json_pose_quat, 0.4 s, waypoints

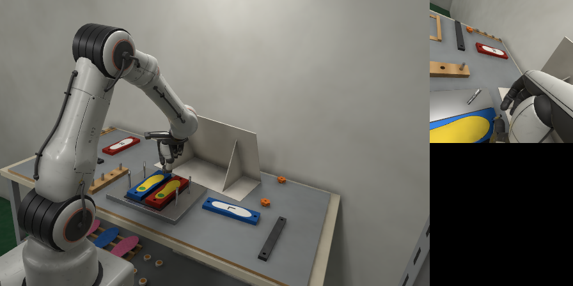R 629 92 74, 5 3 -100, 70 71 6, 9, tips 24 45 154, 25 89 157, 9 61 105, -14 57 94, -30 55 85. Base. Camera -344 -496 683, 85 34 -39, 42 -90 11
{"arm": {"position": [0.629, 0.092, 0.074], "rotation": [0.019, 0.381, 0.924, 0.025], "gripper": 0.009, "thumb": [0.024, 0.045, 0.154], "index": [0.025, 0.089, 0.157], "middle": [0.009, 0.061, 0.105], "ring": [-0.014, 0.057, 0.094], "little": [-0.030, 0.055, 0.085]}, "base": [0.000, 0.000, 0.000]}

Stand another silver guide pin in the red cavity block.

{"arm": {"position": [0.654, 0.157, 0.094], "rotation": [0.020, 0.380, 0.924, 0.023], "thumb": [0.024, 0.044, 0.154], "index": [0.024, 0.088, 0.156], "middle": [0.009, 0.062, 0.105], "ring": [-0.014, 0.058, 0.094], "little": [-0.030, 0.056, 0.084]}}
